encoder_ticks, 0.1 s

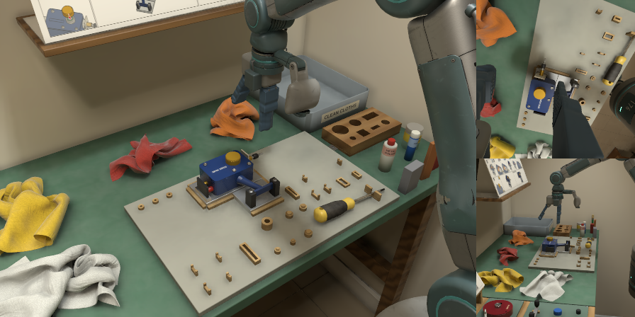R joints 15 28 92 0 59 -98, 585 -150 172, 0 0 -100, -99 12 0, 89. Torso joints 113. Base. Camera 13 436 695, 59 -53 -60, -66 -75 0
2220,2370,3096,2047,2721,929,89,113,0,0,2048

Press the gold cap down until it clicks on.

2221,2329,3118,2047,2744,928,90,113,0,0,2048
